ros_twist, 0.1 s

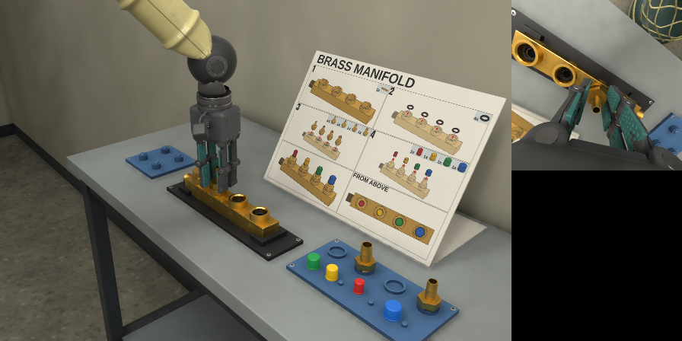R 676 -288 71, 2 0 -100, -24 97 0, 30. Camera 126 -1006 537, 60 66 -45, 74 -67 0

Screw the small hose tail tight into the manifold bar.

twist: {linear: {x: -0.004, y: -0.001, z: -0.003}, angular: {x: 0.02, y: 0.01, z: -0.27}}
gripper: {position: 0.020}
